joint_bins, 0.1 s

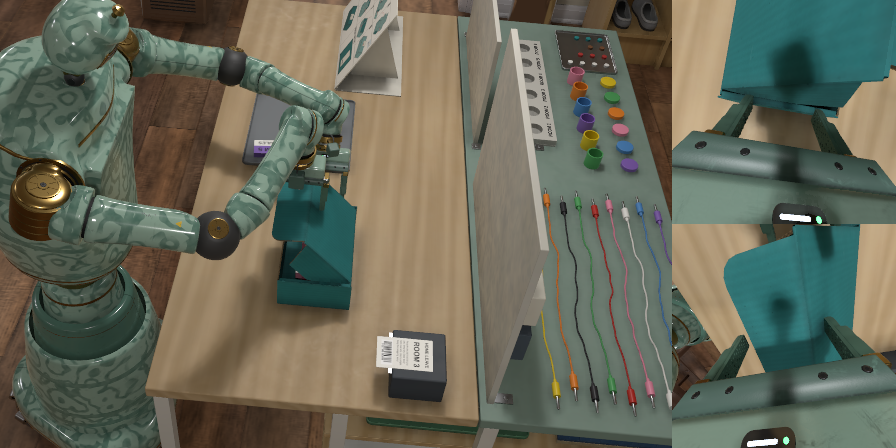R joints 84 -1 -66 73 121 -138 30, 511 34 186, -2 0 -100, 100 0 -2, 103. L joints 67 35 -60 79 116 -91 -31, 563 149 90, 0 -51 -86, -100 2 -2, 80. Torso joints 289. Base. Camera 611 -1272 1476, 0 70 -72, 100 7 6

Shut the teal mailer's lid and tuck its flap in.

127 130 126 132 132 129 131 239 128 128 128 128 128 128 128 186 128 128 128 128
